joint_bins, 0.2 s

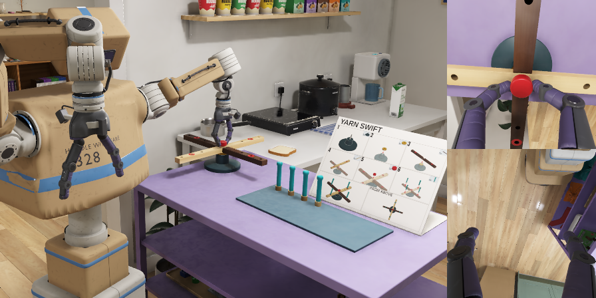R joints 158 21 -138 90 -80 59 47, 373 -288 326, 0 0 -100, 0 100 0, 126, tips 0 -74 146, 0 74 147. L joints 132 53 75 87 73 23 -153, 32 702 106, 0 0 -100, -12 -99 0, 27, tips 0 22 145, 0 -21 146. Torso joints 432. Base. Camera 1128 -962 705, -52 80 -30, 83 55 1

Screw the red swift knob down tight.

128 128 128 127 128 128 127 255 128 128 128 128 128 128 135 127 128 129 123 131 96 26 128 128 128 128 128 128 128 128 128 128
